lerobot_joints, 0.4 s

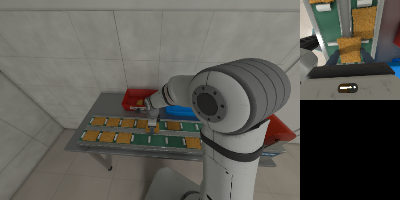R joints -54 20 120 -1 40 119, 317 354 99, 0 -1 -100, 90 43 0, 69. Torso joints 490. Base. Head 29 44. Camera -5 191 686, 63 36 -69, 49 -87 0
{"j1.pos": -54.2, "j2.pos": 20.2, "j3.pos": 120.0, "j4.pos": -0.7, "j5.pos": 40.3, "j6.pos": 119.2, "grip.pos": 63, "t1.pos": 490.2, "forward.pos": 0.0, "left.pos": 0.0, "turn_left.pos": 0.0, "pan.pos": 29.4, "tilt.pos": 43.6}

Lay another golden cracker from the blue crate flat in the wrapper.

{"j1.pos": -64.7, "j2.pos": 19.7, "j3.pos": 122.3, "j4.pos": 0.0, "j5.pos": 38.5, "j6.pos": 129.1, "grip.pos": 61, "t1.pos": 490.2, "forward.pos": 0.2, "left.pos": 0.0, "turn_left.pos": 0.0, "pan.pos": 29.4, "tilt.pos": 43.6}
